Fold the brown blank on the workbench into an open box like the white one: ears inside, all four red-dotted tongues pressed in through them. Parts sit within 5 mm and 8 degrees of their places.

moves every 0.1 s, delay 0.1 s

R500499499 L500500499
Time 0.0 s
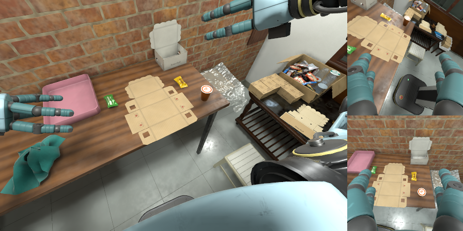C554 R532539350453552571584502554112t519434631i519566631m481566631r481434631e608568300 L430573309570557542568465436112t519566631i519434631m481434631r481566631e383587225 E478555

B504496499
B513487498
B525476495
R504503505 B533467494
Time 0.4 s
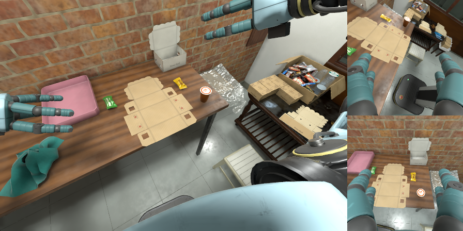C554 R532538350453551572584502554112t519434631i519566631m481566631r481434631e609567303 L430573310570557543568465435112t519566631i519434631m481434631r481566631e384587228 E478555

B536464493
B533467494
B525476495
B512489498
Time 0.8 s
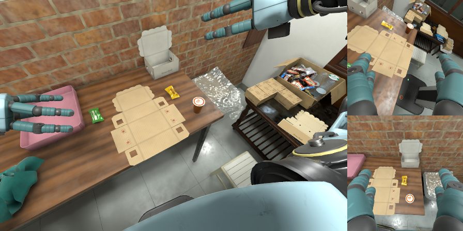C555 R532540350452552571584503554112t519434631i519566631m481566631r481434631e607568298 L430574309570558542568464436112t519566631i519434631m481434631r481566631e382587222 E478555

L497498492
hold
hold
hold
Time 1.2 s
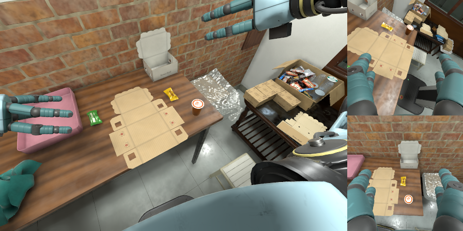C554 R532538350453552571584502554112t519434631i519566631m481566631r481434631e608568302 L430573309570557542568465435112t519566631i519434631m481434631r481566631e384587226 E478555

hold
hold
hold
hold
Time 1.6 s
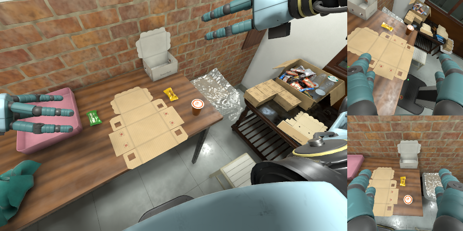C554 R532539350453552571584502554112t519434631i519566631m481566631r481434631e608568300 L430573309570558542568465436112t519566631i519434631m481434631r481566631e383587225 E478555

hold
hold
hold
hold
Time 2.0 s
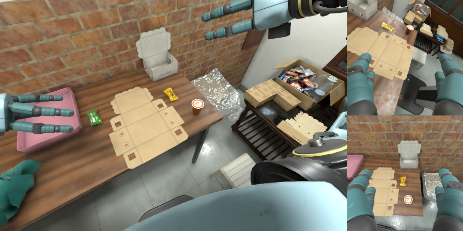C554 R532539350453552571584502554112t519434631i519566631m481566631r481434631e608568300 L430573309570558542568465436112t519566631i519434631m481434631r481566631e383587225 E478555

E501500
E516498
E542494
E568490
E578488
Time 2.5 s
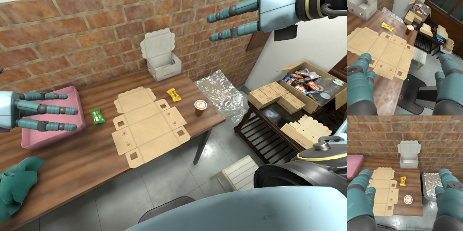C553 R542539347459552575588502547112t519434631i519566631m481566631r481434631e613568291 L436573315573557536562465430112t519566631i519434631m481434631r481566631e383587235 E483554

E565490
hold
hold
hold
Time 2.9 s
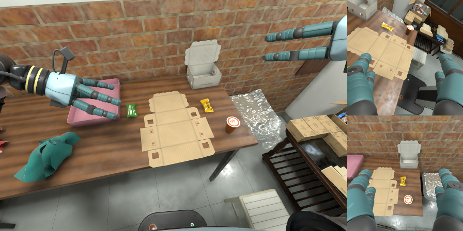C551 R568540332479552583597502523112t519434631i519566631m481566631r481434631e623568260 L458574327580557516542465417112t519566631i519434631m481434631r481566631e386588264 E497552

hold
hold
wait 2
R494514507496501505500t500512500i500488500m500488500r500512500 L507508502495494497500t500488500i500512500m500512500r500488500
R488528515492503511500 L515516505491488495500
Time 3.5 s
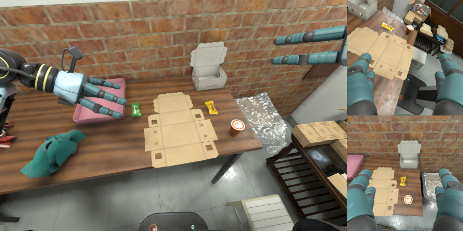C551 R569540331480552583598503522110t519437632i519564632m481564632r481436632e623568258 L459574328580557516542464417111t519563631i519436631m481436631r481564631e386588265 E498552

R483541521488504515500t500511500i500489500m500489500r500511500 L522523508487484492500t500489500i500511500m500511500r500489500
R481544523487504517500t500510499i500490499m500490499r500510499 L524525509485482492500t500489499i500511499m500511499r500489499
R480545523486504518500t500511500i500490500m500490500r500510500 L524525509485482491500t500489500i500511500m500511500r500489500
R480546523487504518500t500511500i500489500m500489500r500511500 L524525508485481491500t500489500i500511500m500511500r500489500
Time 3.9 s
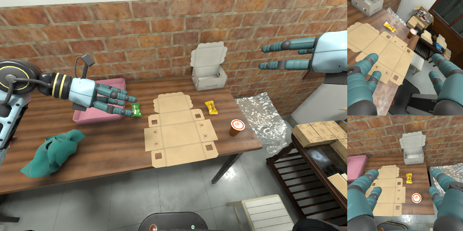C551 R564552337475558577597520517084t519451631i519551631m481551631r481449631e622570258 L466581331581554521551450430084t519549631i519449631m481449631r481551631e388592263 E498552

R480546522487505518500t500505500i500489500m500489500r500511500 L524526508485481491500t500499500i500501500m500501500r500499500
R480547522487505518500t500504500i500496500m500496500r500504500 L525525508485481491500t500492500i500512500m500512500r500488500
R479547522486504518500t500504500i500496500m500496500r500504500 L525526508485481491500t500495500i500504500m500504500r500496500
R479547522486504518500i500496500m500496500r500504500 L524525508485481491500i500504500m500504500r500496500
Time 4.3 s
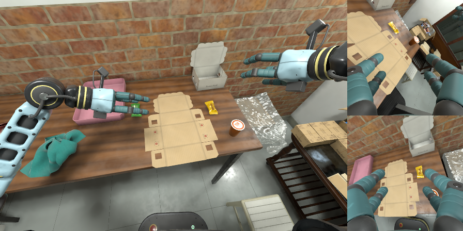C551 R557567345466563570591541507066t519459631i519541631m481541631r481459631e621574261 L474589334581550529558434452065t519541631i519459631m481459631r481541631e391597261 E498552

R478547521486504517500t500510499i500485498m500485498r500515498 L524526508485481492500t500494499i500509499m500509499r500491499
R478547520487505517500t500503500i500495500m500495500r500505500e481531514 L524525508485481492500t500486498i500522497m500522497r500478497
R478547519487505517500t500499500i500502500m500502500r500498500e479532513 L524525508485482491500t500501500i500501500m500501500r500499500
R478547519487505518500 L524525508485482491500i500494500m500494500r500506500
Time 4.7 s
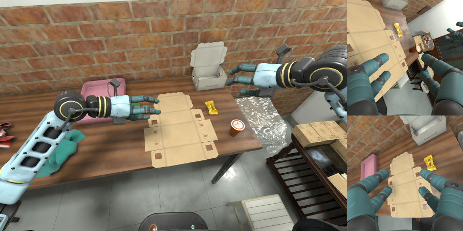C551 R550582352457566561582558496051t519465631i519533631m481533631r481467631e615583265 L481598337579549537559423477041t519530630i519472630m481472630r481528630e396602261 E498552

R478548519486504518500 L525525509485481491500e528523498
R478548518487504518500 L525525509485481492500e531523498
R478548518487504517500 L525525509485481492500
R478548517487505517500 L524524508486481492500
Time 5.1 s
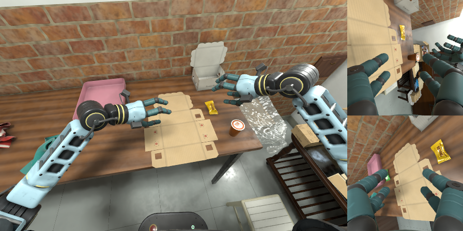C551 R543598358446565554568571482059t519462631i519538631m481538631r481462631e608592268 L489606341575548545553415502058t519538631i519463631m481463631r481537631e405609260 E498552

R478546517487505516500 L523524507486482492500
R479542515488504515500 L521521507487484493500
R484531511491503512500 L516516505490488494500
R490519506 L510510503494492496500
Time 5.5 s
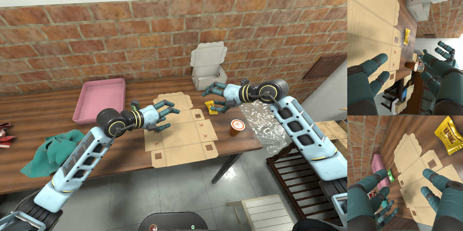C551 R536612364437562547554578469059t519462631i519538631m481538631r481462631e601599270 L497613343570550551543413525059t519538631i519462631m481463631r481537631e415614259 E498552

R495509502
R498503500499501501500
L500500499
hold
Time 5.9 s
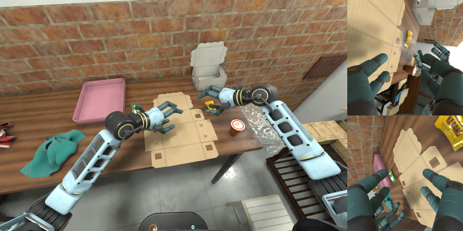C551 R535616365435560546550580465059t519462631i519538631m481538631r481462631e599600271 L499615344569550553539413530059t519538631i519462631m481462631r481537631e417615258 E498552

hold
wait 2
R499498498 L499498498
hold
hold
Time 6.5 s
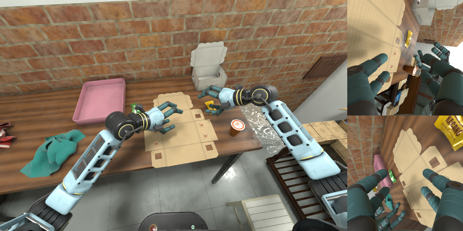C551 R535616365435560546549580465059t519462631i519538631m481538631r481462631e599600271 L499615344569550553539413530059t519538631i519462631m481462631r481537631e417615258 E498552

hold
hold
R499502499 L499502499
R499508499e498511500 L499509499e501509501
R499518499e498520500 L500518499e501519501
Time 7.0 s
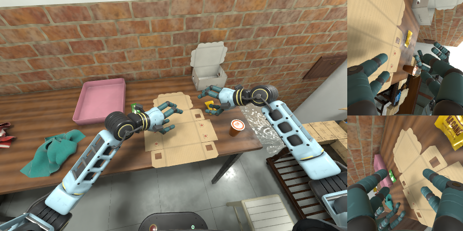C551 R534616365435560546549580465059t519462631i519538631m481538631r481462631e599600271 L498616344569550553539413530059t519538631i519462631m481462631r481537631e417615258 E498552

R500525499e499528500 L500525499e501527501
R500527499e500529500 L500527499e501529502
R500523499e500525500 L500523499e501525501
Re500517500 L499515499e501516501
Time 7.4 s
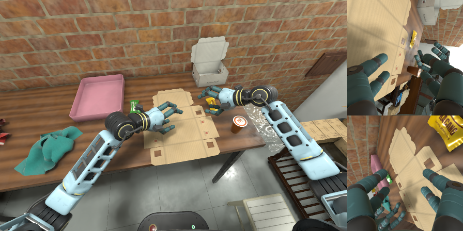C551 R534616365435560546549580465059t519462631i519538631m481538631r481462631e599600270 L499616344569550553539413530059t519538631i519462631m481462631r481537631e417615258 E498552

R500506499 L499506499
hold
hold
hold
R499501498 L499518499
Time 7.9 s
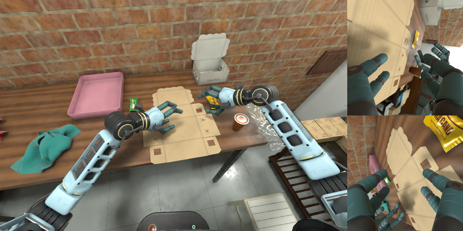C551 R535615365435560546549580465059t519462631i519538631m481538631r481462631e599600271 L498615344569550553539413530059t519538631i519462631m481462631r481537631e418615258 E498552

L499533498499500500500
R498502498 L499538498
R498502498 L499530498
R499503498 L499519499
